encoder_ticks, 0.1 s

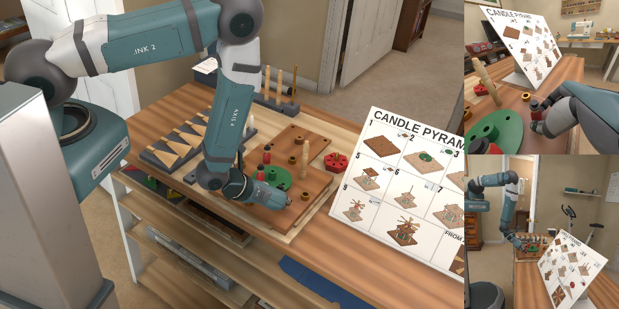R joints 54 72 123 -64 62, 358 -347 54, 67 -3 -74, -16 -98 -11, 8, tips 15 31 124, 16 63 125, 7 45 63. Torso joints 810. Base. Camera -418 -545 843, 72 30 -63, 38 -92 -1
2662,2868,3443,1321,2751,8,15,31,124,16,63,125,7,45,63,810,0,0,2048

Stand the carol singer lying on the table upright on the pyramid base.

2662,2871,3439,1324,2750,0,15,39,122,17,54,122,7,45,63,810,0,0,2048
